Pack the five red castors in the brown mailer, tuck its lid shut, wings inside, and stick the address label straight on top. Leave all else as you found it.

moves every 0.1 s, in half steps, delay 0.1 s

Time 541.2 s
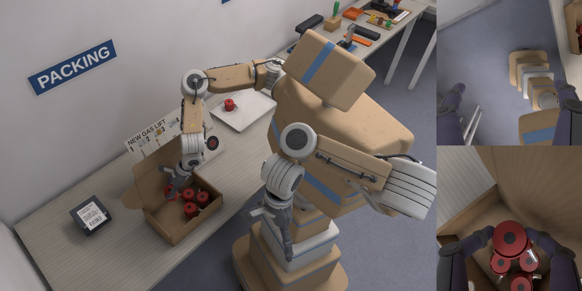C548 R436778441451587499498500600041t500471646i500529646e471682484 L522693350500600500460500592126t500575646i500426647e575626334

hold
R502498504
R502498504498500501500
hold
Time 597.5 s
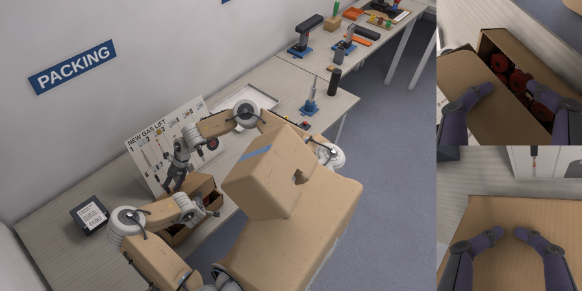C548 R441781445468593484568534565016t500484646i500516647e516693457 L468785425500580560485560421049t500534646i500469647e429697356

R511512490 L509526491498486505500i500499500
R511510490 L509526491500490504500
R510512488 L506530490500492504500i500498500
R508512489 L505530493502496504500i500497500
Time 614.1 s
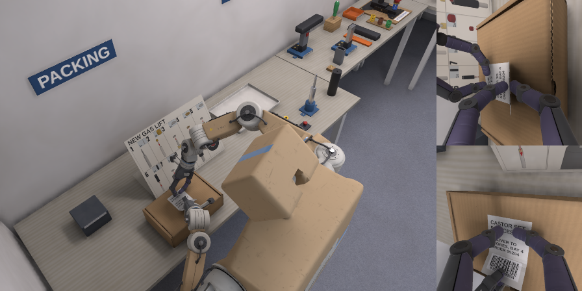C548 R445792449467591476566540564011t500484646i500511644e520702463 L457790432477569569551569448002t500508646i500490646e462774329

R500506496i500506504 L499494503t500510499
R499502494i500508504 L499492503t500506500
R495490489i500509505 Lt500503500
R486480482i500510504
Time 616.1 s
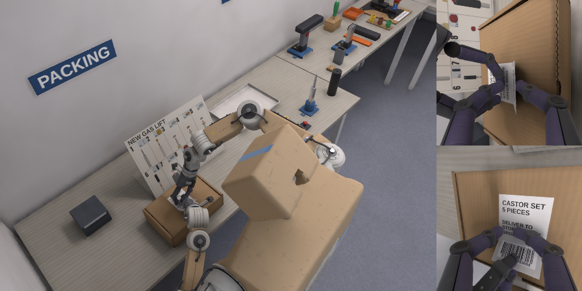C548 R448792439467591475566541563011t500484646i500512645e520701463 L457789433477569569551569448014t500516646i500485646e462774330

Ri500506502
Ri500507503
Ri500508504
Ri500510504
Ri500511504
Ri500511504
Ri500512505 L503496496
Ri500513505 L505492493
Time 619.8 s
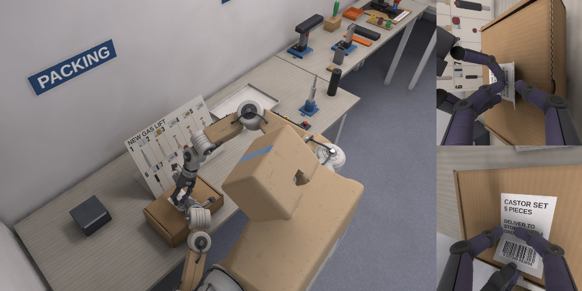C548 R447791438467591475565542563014t500484646i500515646e520701463 L459787431477569569551569448014t500516646i500485646e461773330

L495482460505500506500
L464476442513500512500
R508502498 L439478437517500516500
R516490492i500529505 L425482442519500520500e439478407
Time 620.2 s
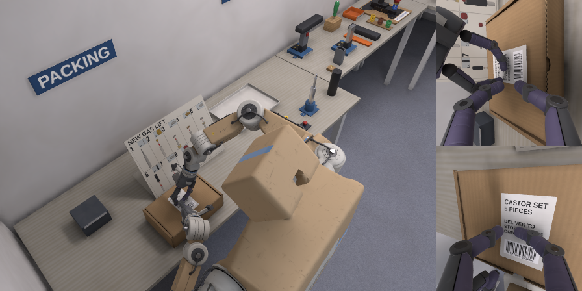C548 R447791438467591475565542563015t500484646i500515646e520701463 L453783421473563573547575453014t500516646i500485646e451772322

R529488478 L416486451519500520500e458480405
R542498463i500521503 L416488458518500518500e470478410
R542512463i500513502 L426492466514500515500
R528524475i500509501 L445494476513500512500
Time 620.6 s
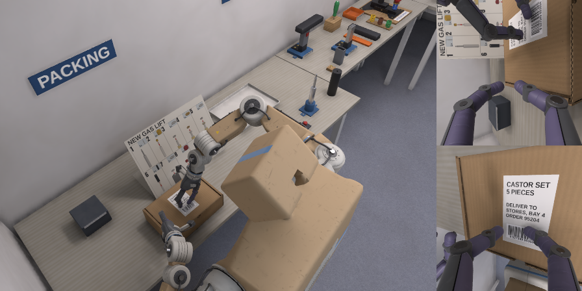C548 R453789432466591476566541563029t500484646i500529650e523698466 L434780411465548581535586464014t500516646i500485646e440767301

R516528487i500507501 L466496486508500507500
Ri500507502 L486498494
Ri500508503
R504516491i500508504
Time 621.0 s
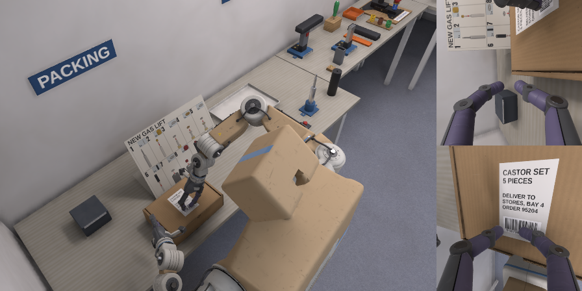C548 R455791431467591476566540564021t500483646i500521647e523698466 L428779408464543583532589468014t500516646i500485646e438763294

Ri500508504
hold
Ri500509505
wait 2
R502488495i500510504
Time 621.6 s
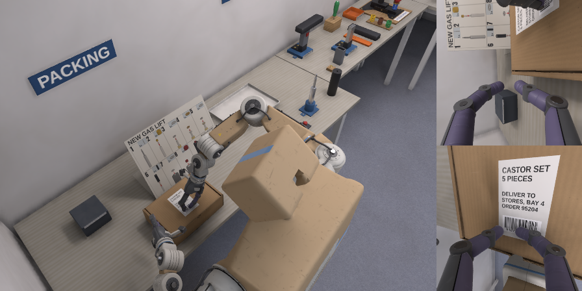C548 R456791431467591476566540564016t500484646i500516647e523699466 L428779408464543583532589468014t500516646i500485646e438763294

R506464499
R521446519
R541436535i500495498e545452526
R558442551i500491497e560456534
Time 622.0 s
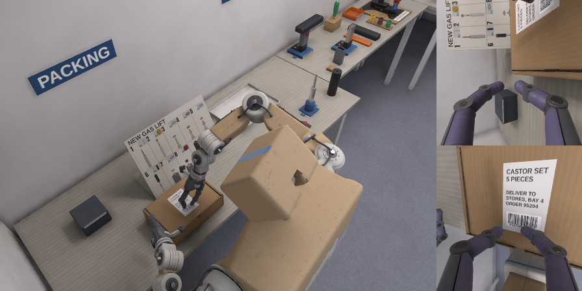C548 R457785432467591475566541563025t500484646i500526650e526694468 L428779408464543583532589468014t500516646i500485646e438763294

R564456559i500491497e568466537
R564462559i500495498 L503498501
R560464557
R547474543
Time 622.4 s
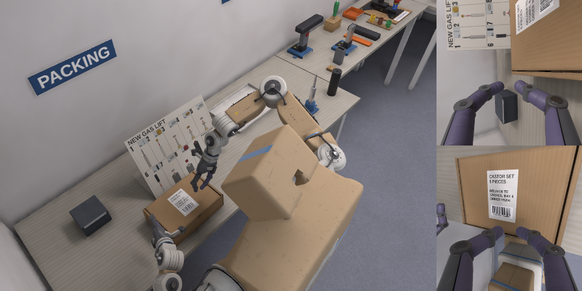C548 R470774444467591475566541563017t500484646i500517647e542686476 L428779408464543583532589468014t500516646i500485646e438763294

R532482527
R515490512
hold
hold
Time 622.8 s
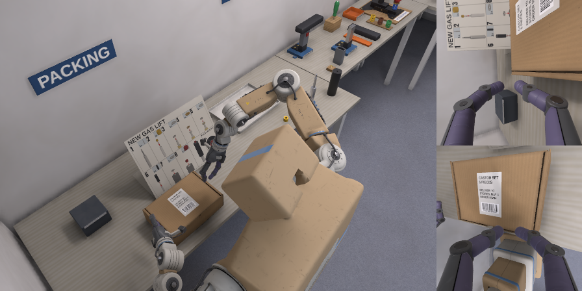C548 R477771451467591475566541563016t500484646i500516647e551684479 L428779408464543583532589468014t500516646i500485646e438763294

hold
hold
hold
hold
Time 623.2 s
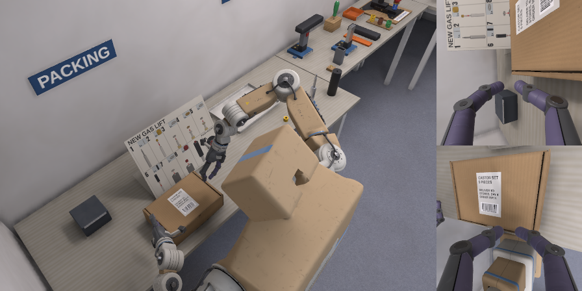C548 R477771451467591475566541563016t500484646i500516647e550683479 L428779408464543583532589468014t500516646i500485646e438763294

hold
hold
hold
hold
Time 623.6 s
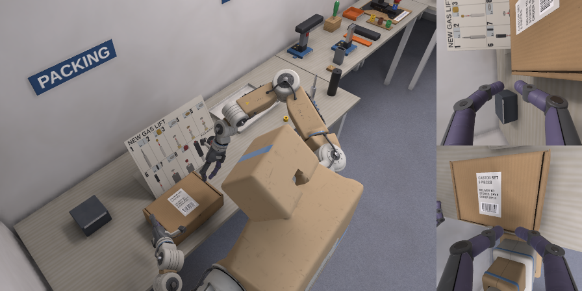C548 R477771451467591475566541563016t500484646i500516647e550683479 L428779408464543583532589468014t500516646i500485646e438763294

hold
hold
hold
hold
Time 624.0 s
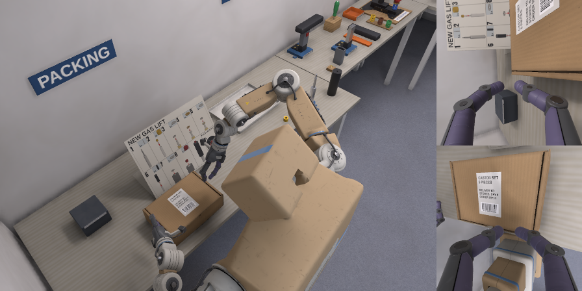C548 R477771451467591475566541563016t500484646i500516647e550683479 L428779408464543583532589468014t500516646i500485646e438763294

done
